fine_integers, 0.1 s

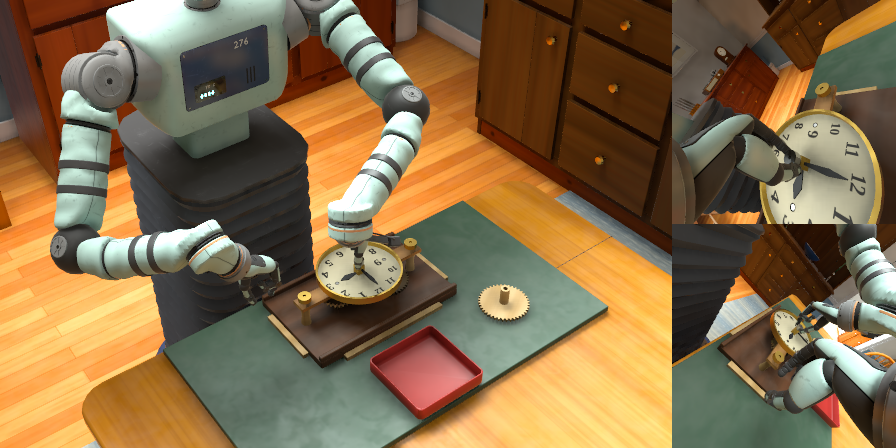R 413 -147 152, 0 1 -100, 0 100 1, 14, tips 13 21 104, 13 58 105, 5 36 62. L 413 67 124, 0 0 -100, 82 -58 0, 7, tips 13 -25 105, 13 -52 105, 5 -38 53. Base. Camera 1453 -682 1264, -64 43 -63, 58 81 -3
41270,-14722,15159,73,31415,91,1364,1296,2074,10431,1305,5752,10527,528,3642,6238,41346,6686,12398,27904,14429,-2,728,1253,-2518,10464,1302,-5242,10527,546,-3770,5308,0,0,0

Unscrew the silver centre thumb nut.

41277,-14685,15171,74,31414,86,1357,1310,2046,10434,1268,5784,10510,493,3639,6254,41372,6822,12383,26949,16172,-6,0,1551,-3767,10113,1493,-4139,10173,545,-3775,5329,8,4,0
